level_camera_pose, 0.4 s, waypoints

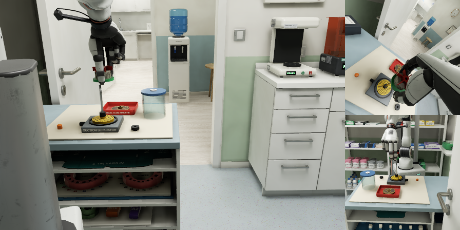R -241 199 1015, 0 100 -1, -4 1 100, 63, tips 21 23 176, 34 108 178, 9 107 178, -14 60 80, -31 59 73. Base. Camera 397, 0 32 95, 100 1 0
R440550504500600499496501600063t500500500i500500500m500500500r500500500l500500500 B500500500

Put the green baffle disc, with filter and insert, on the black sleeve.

R435552505500600499496501600049t501513499i499491499m500494498r499502499l501499500
